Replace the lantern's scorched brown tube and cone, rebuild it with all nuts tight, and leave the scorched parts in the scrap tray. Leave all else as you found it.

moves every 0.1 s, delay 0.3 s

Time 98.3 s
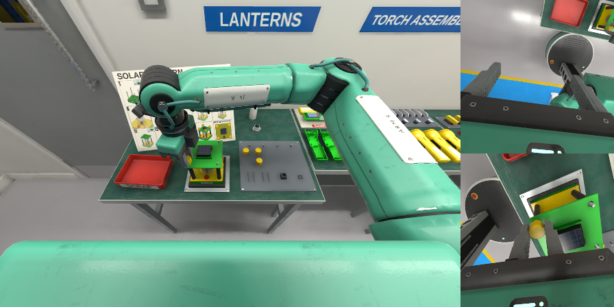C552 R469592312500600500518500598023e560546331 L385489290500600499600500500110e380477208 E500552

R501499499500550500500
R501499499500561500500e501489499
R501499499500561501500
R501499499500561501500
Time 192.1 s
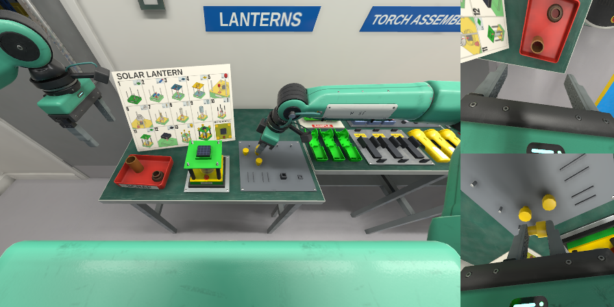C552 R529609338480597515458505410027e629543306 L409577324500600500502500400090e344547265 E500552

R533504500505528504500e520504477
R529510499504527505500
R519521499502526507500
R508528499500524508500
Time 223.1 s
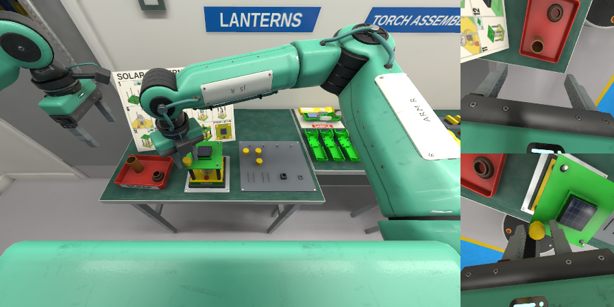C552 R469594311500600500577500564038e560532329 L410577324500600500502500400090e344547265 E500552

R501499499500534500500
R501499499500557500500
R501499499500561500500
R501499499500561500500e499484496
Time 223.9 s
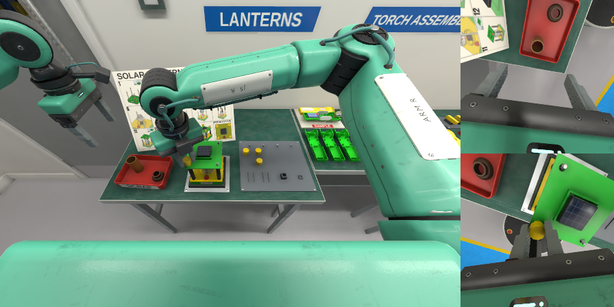C552 R469594311500600500590500544023e560530328 L410577324500600500502500400090e344547265 E500552

R501499499500561500500
R501499499500561500500
R501499499500561500500e496481492
R501499499500561500500
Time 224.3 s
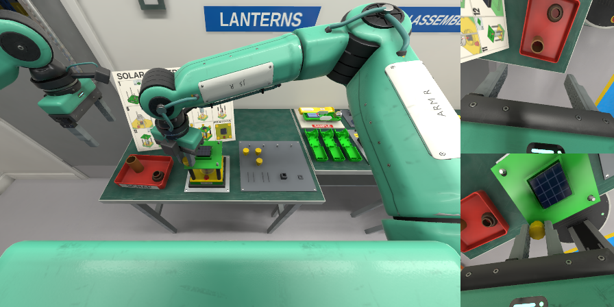C552 R469594311500600500585500447023e559521325 L410577324500600500502500400090e344547265 E500552

R501499499500561500500
R501499499500562500500
R501499499500562500500e493477488
R501499499500562500500
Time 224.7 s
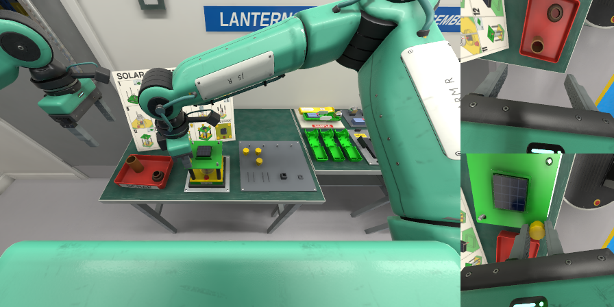C552 R469593311500600501512501401023e558513322 L410577324500600500502500400090e345547265 E500552

R501499499500562500500
R501499498500562500500
R501499498500562500500e488475483
R501499498500563500500
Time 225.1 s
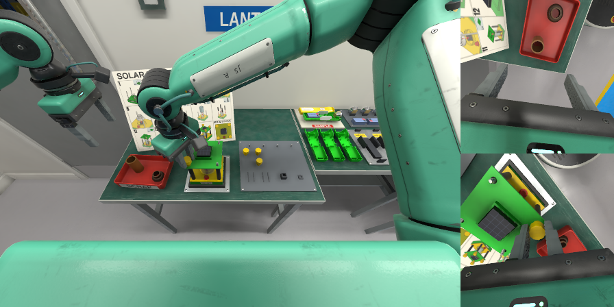C552 R469594311500600501430501429023e555503317 L410577324500600500502500400090e345547265 E500552

R501499499500563500500
R501499499500562500500
R502499500500558500500
R502499499500538500500
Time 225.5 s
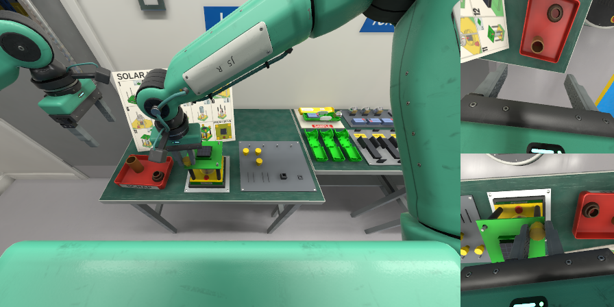C552 R469594311500600500400500499024e551496311 L410577324500600500502500400090e344547265 E500552

R502499499
R502499499500504500500
hold
hold
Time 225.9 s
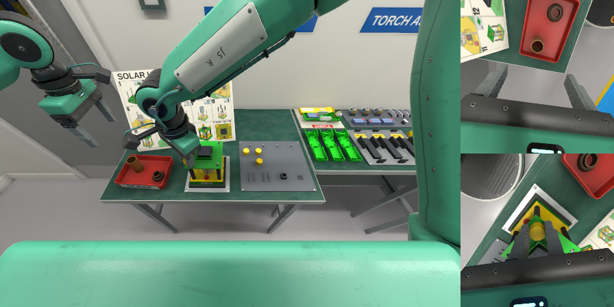C552 R469594311500600500426500568023e546487303 L410577324500600500502500400090e345547265 E500552

R502499499500500499515
hold
hold
hold
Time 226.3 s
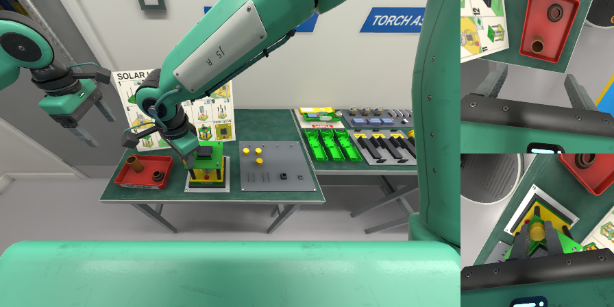C552 R469594311500600500428500570023e546487303 L410577324500600500502500400090e345547265 E500552

R501498499
R501490499
R502482500
R508477504500495501500
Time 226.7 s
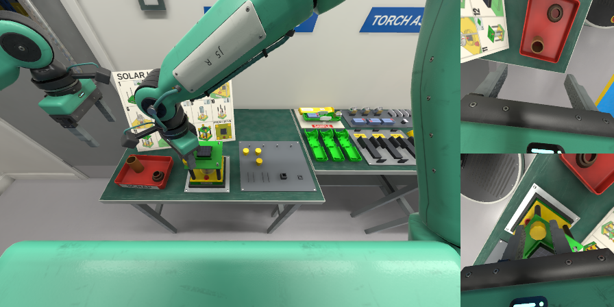C552 R469594311501600500428500570038e546487302 L410577324500600500502500400090e345547265 E500552

R517478510500489500500
R529486519500480500500
R538495525500471500500
R543500528500467500500
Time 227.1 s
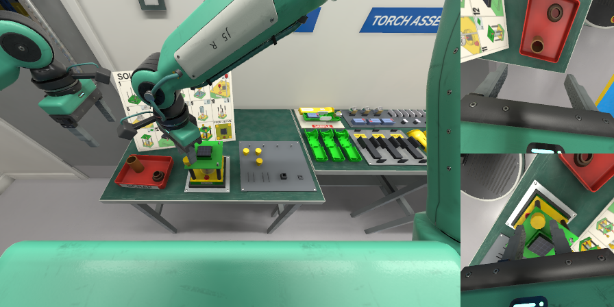C552 R472585314501600500423500564038e553485302 L410577324500600500502500400090e345547265 E500552

R544500529500465500500
R544499529501465500500
R544500528501465500500e544521507
R543500528500465500500e541521504
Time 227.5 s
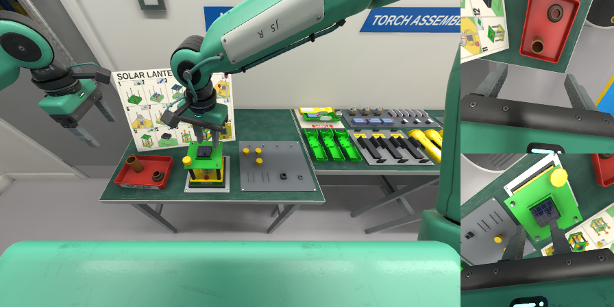C552 R487584324500600500405500530038e568490307 L410577324500600500502500400090e344547265 E500552

R542503528500465499500
R539513526501465499500
R533525521501465500500
R521538513500465500500 L501499499
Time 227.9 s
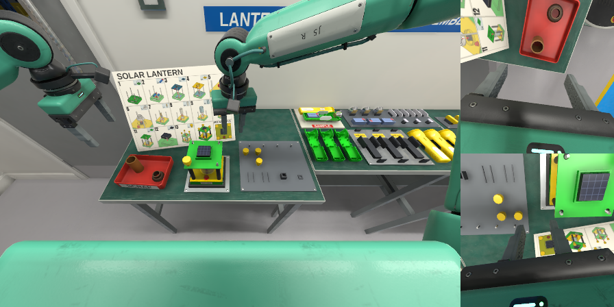C552 R507585338500600500404500472038e591501311 L409577324500600500502500400090e344547265 E500552

R510546505500466500500
R503548501500469500500e498529515
R501543499501474500500
R500533498501485500500
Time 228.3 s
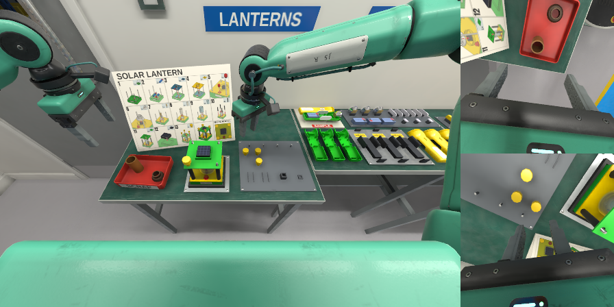C552 R516597344500600500426500433038e599511314 L409577324500600500502500400090e344547265 E500552

R501522498
R501510499
R501503499
hold
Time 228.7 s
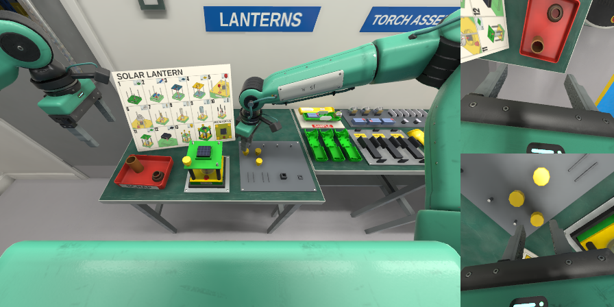C552 R516615344500600500449501414038e598523319 L409577324500600500502500400090e344547265 E500552

hold
R500506499499499501500
R500514499
R501518500
R501516499
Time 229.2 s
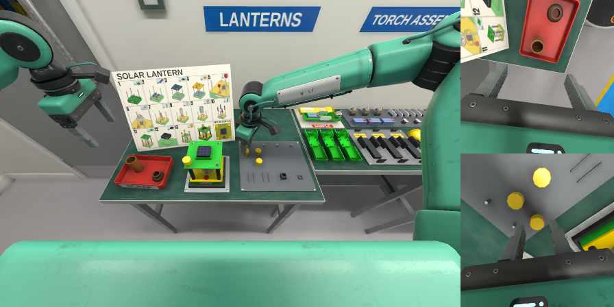C552 R516616344500600500449501414038e598525320 L409577324500600500502500400090e344547265 E500552

R501509499
hold
hold
R501499499500500500462
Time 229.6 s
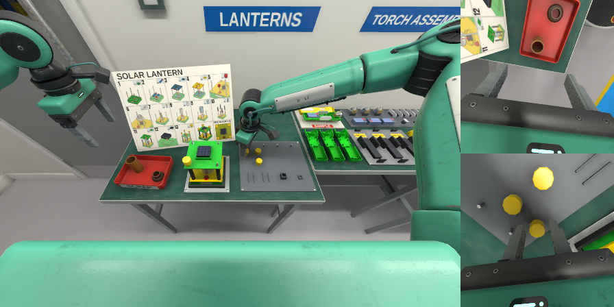C552 R516623344500600499450499414038e598528321 L409577324500600500502500400090e344547265 E500552

hold
hold
hold
hold
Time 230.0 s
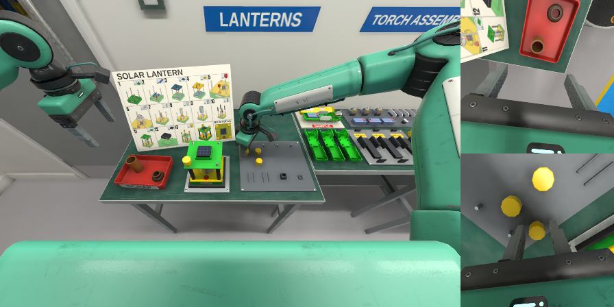C552 R516623344500600500450500414028e597528322 L409577324500600500502500400090e344547265 E500552

hold
R501489499
R501479499500498500500
R501468499500488500500e504487494
R501462499500475500500e506484492
R501458499500462500500
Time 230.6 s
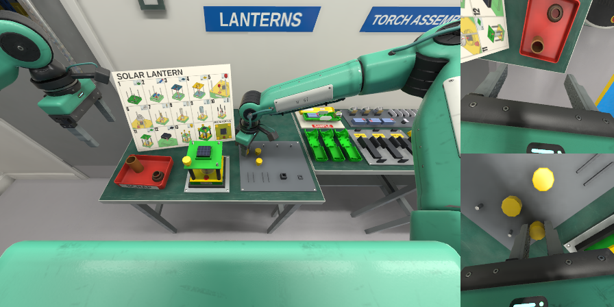C552 R516622344500600499450499414023e598528321 L409577324500600500502500400090e344547265 E500552

R501458499500453501500
R501459500500449501500
R499459499501448500500e503493496
R492461497501448500500e496492499
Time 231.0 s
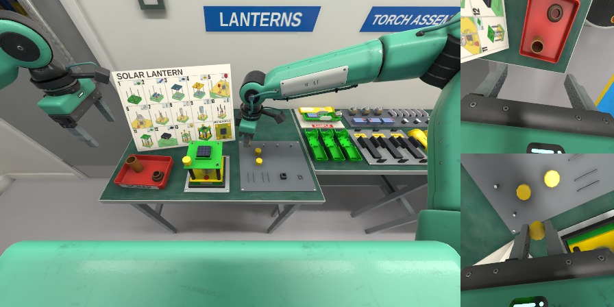C552 R516607344500600500481500402023e600521318 L409577324500600500502500400090e344547265 E500552

R484465495500448500500e489495503
R474475493500448500500e479501509
R466485492500448500500e472505513
R462494490500448500500e467508515
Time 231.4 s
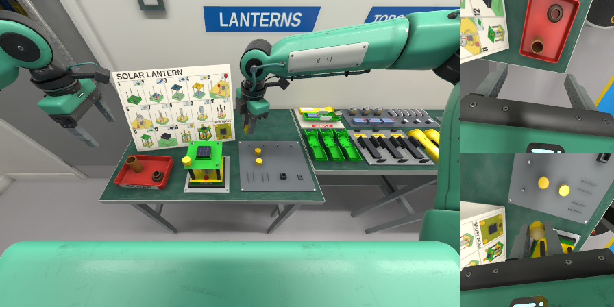C552 R514588344500600500561500421023e601518316 L409577324500600500502500400090e344547265 E500552

R461498490500448500500e466510515
R461500490501448501500e465511514
R461500489500448501500e464512512
R461499489500448501500e464511510
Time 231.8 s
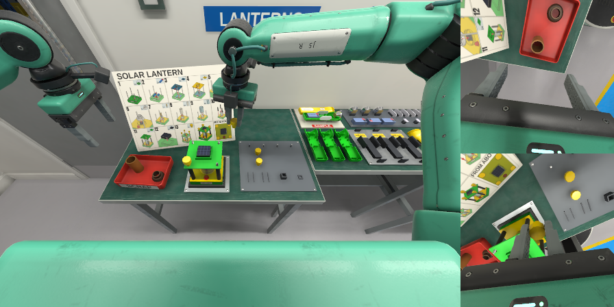C552 R499582340501600499599499486023e588520322 L409577324500600500502500400090e344547265 E500552

R462499490501449500500
R463499490501450501500
R466501490500454501500
R476504493500468500500
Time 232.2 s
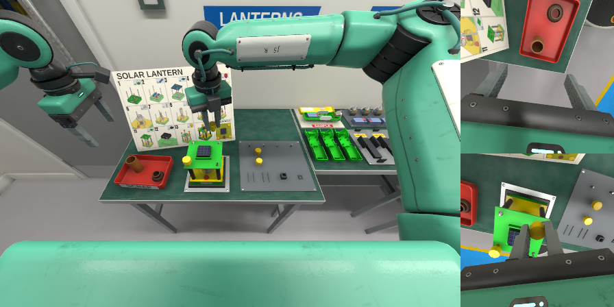C552 R484582337500600499586500550023e577524325 L410577324500600500502500400090e344547265 E500552

R487507496501483500500
R496505498501493501500
hold
R501499499
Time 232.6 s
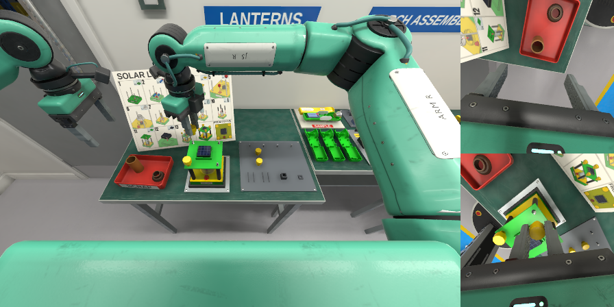C552 R470583333501600499540500592023e563529328 L410577324500600500502500400090e345547265 E500552

hold
hold
R502502499
R502506500
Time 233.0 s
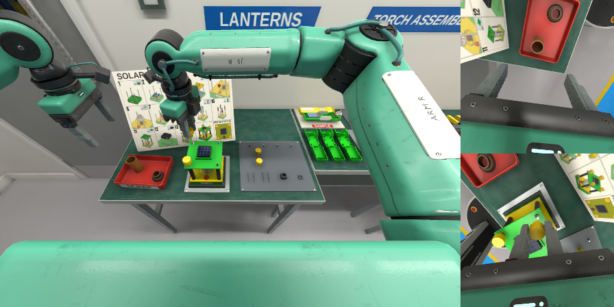C552 R469585333500600500534500594023e562530328 L410577324500600500502500400090e344547265 E500552

R502511500
R501513500
R501511499
R501509499
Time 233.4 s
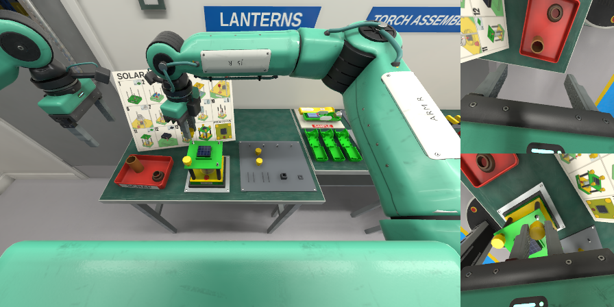C552 R469586333500600500534500594023e562530328 L410577324500600500502500400090e345547265 E500552

R501508499
R501507499
hold
R501502499500504500500
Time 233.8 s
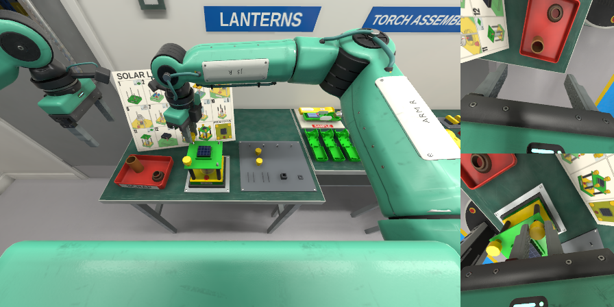C552 R469592334500600500534500594023e562534329 L410577324500600500502500400090e345547265 E500552

R501502499499525500500e498495499
R501502499499547500500
R501502499499559500500
R501502499499562500500e498490497
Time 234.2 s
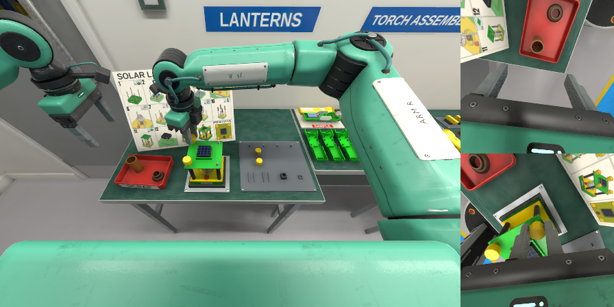C552 R469593334500600501540499592023e562533329 L410577324500600500502500400090e344547265 E500552

R501502499499562501500
R501502499499562501500
R501502499499562501500e498487496
R501502499500562501500
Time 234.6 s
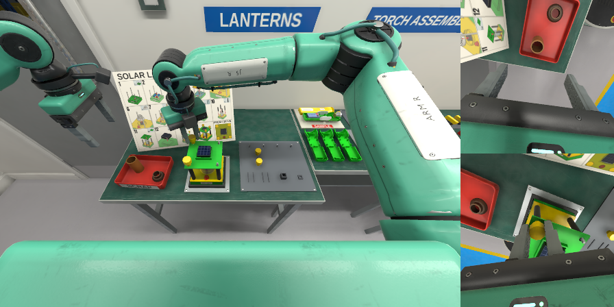C552 R469593334500600500595500531023e561527328 L410577324500600500502500400090e344547265 E500552

R500502499500562501500
R500502499500561501500
R500502499500561501500e495484494
R500502499500562501500
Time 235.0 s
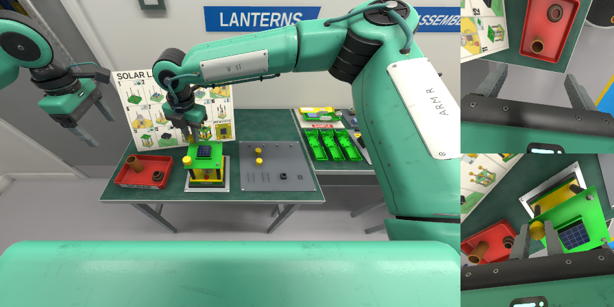C552 R469593334500600500589500454023e561523326 L410577324500600500502500400090e344547265 E500552

R500502499500562501500
R500502499500562500500e492482491
R500502499500562500500
R500502499500562500500
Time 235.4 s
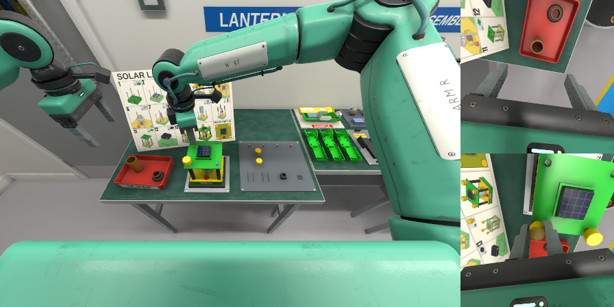C552 R469593334500600501520501402023e559516324 L410577324500600500502500400090e344547265 E500552

R500502499500562500500e488480488
R501502499500562500500
R501502499500562500500
R501502499500562500500
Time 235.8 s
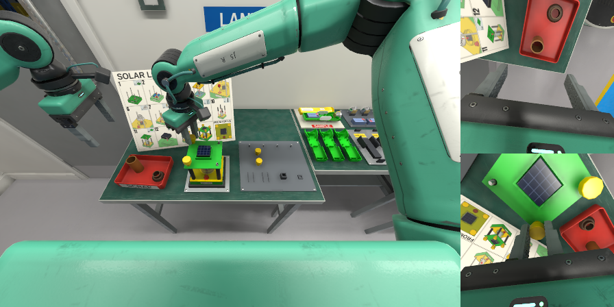C552 R469593334500600501428501431023e555505318 L410577325500600500502500400090e344547265 E500552

R501502499500562500500e482480482
R501502499500562500500
R501502499500562500500
R501502499500558500500
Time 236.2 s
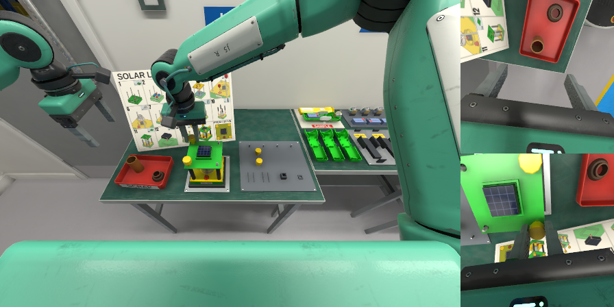C552 R469593334500600501401500514023e549496311 L410577325500600500502500400090e344547265 E500552

R501502499500537500500
R501502499500514500500
hold
hold
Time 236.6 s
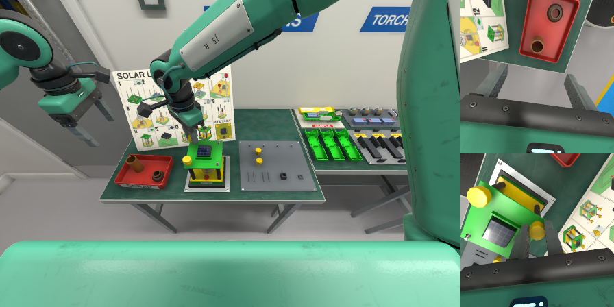C552 R469593334500600500444500583023e543489304 L410577325500600500502500400090e345547265 E500552

R501502499500476500515
R501502499500450500500
R501502499500439500500
R501499499501439500500e515520519
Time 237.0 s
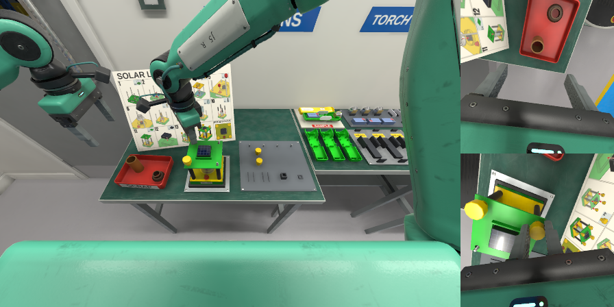C552 R469593334500600500448500586023e542489303 L410577325500600500502500400090e345547265 E500552

R501498498501439500500
R501498498500439500500
R501499500500439500500
R501500500500439500500e510522515
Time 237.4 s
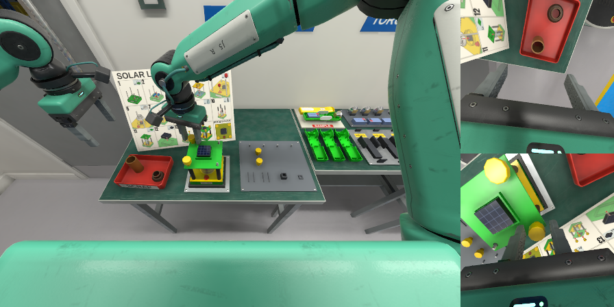C552 R469594333500600501403500523038e549496311 L410577324500600500502500400090e345547265 E500552

R501500499500439500500
R500499498500439500500
R501499499500439501500
R501499500501439501500e507520509
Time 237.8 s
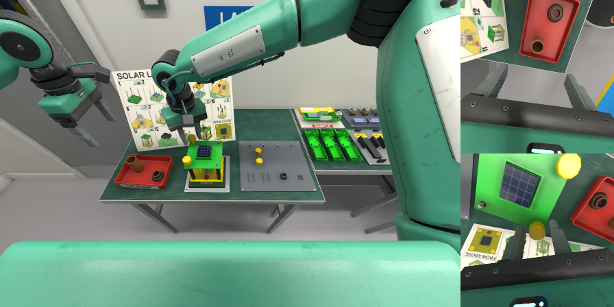C552 R469594334500600501429501429038e556508319 L410577324500600500502500400090e344547265 E500552

R501499499501439500500
R501499498500439500500
R501499499500439500500e504519508
R501500500500439500500
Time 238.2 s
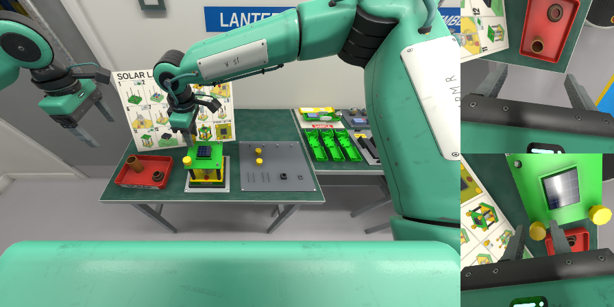C552 R469594334499600501500501400038e559515323 L410577324500600500502500400090e344547265 E500552

R501500499501439500500
R501500498500439500500
R501499498500439500500e500514504
R501499499500439500500
